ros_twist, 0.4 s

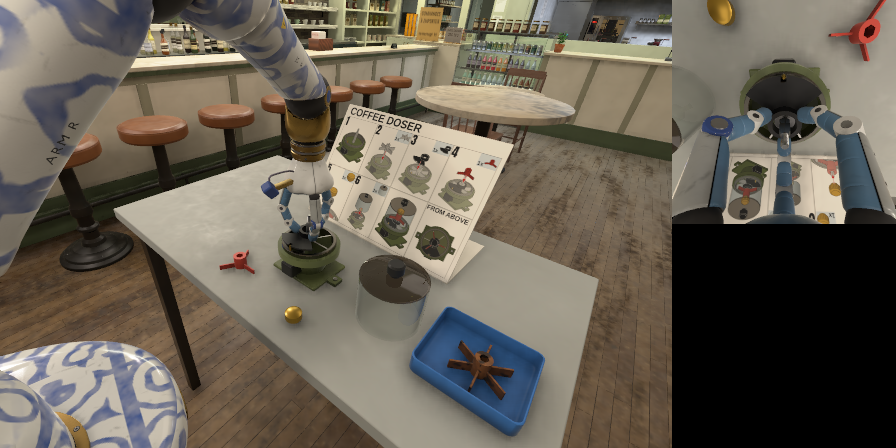R 536 177 922, 1 -1 -100, 34 94 0, 34, tips 0 -24 146, 22 13 147, -22 13 146. Base. Camera 220 -279 1280, 55 65 -53, 78 -62 4

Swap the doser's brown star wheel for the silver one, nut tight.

twist: {linear: {x: 0.001, y: 0.000, z: -0.024}, angular: {x: 0.00, y: 0.00, z: 0.00}}
gripper: {position: 0.020}
thumb: {thumb_x: 0.000, thumb_y: 0.000, thumb_z: 0.000}
index: {index_x: 0.000, index_y: 0.000, index_z: 0.000}
middle: {middle_x: 0.000, middle_y: 0.000, middle_z: 0.000}
cmd_vel: {linear: {x: 0.000, y: 0.000}, angular: {z: 0.000}}
